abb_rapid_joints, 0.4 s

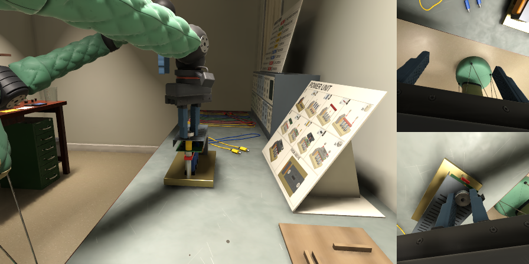R joints 117 30 -112 97 -68 80 105, 793 -73 949, 0 0 -100, -71 -71 0, 24. L joints 132 56 -111 110 116 -96 51, 671 310 1091, 0 1 -100, 0 -100 -1, 110. Torso joints 475. Camera 841 -711 1107, -4 97 -24, 100 4 1
T_ROB_R: MoveAbsJ [117.1,30.4,-112.0,96.8,-67.7,80.2,104.9], vmax, fine, tool0;
T_ROB_R: g_MoveTo 24.1;
T_ROB_L: MoveAbsJ [132.2,55.9,-111.3,110.1,115.6,-96.2,51.2], vmax, fine, tool0;
T_ROB_L: g_MoveTo 109.7;
Set_torso [474.5];

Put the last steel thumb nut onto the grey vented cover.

T_ROB_R: MoveAbsJ [120.9,28.7,-117.5,96.8,-64.3,76.7,148.2], vmax, fine, tool0;
T_ROB_R: g_MoveTo 39.1;
